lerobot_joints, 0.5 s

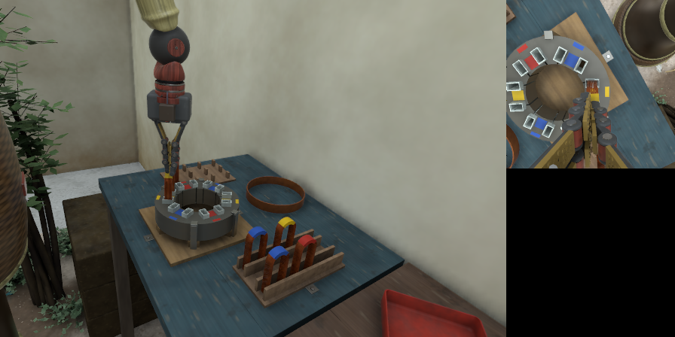R joints 2 17 46 97 0 19 117, 494 -20 173, 0 0 -100, -87 50 0, 0. Torso joints 424. Base. Camera 245 -685 509, 55 72 -42, 82 -56 10
{"j1.pos": 2.5, "j2.pos": 17.3, "j3.pos": 46.4, "j4.pos": 96.9, "j5.pos": -0.1, "j6.pos": 19.4, "j7.pos": 117.5, "grip.pos": 0, "t1.pos": 424.0, "forward.pos": 0.0, "left.pos": 0.0, "turn_left.pos": 0.0}

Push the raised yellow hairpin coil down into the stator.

{"j1.pos": 2.4, "j2.pos": 21.7, "j3.pos": 48.2, "j4.pos": 94.2, "j5.pos": -0.3, "j6.pos": 15.8, "j7.pos": 117.7, "grip.pos": 0, "t1.pos": 423.7, "forward.pos": 0.1, "left.pos": 0.0, "turn_left.pos": 0.0}
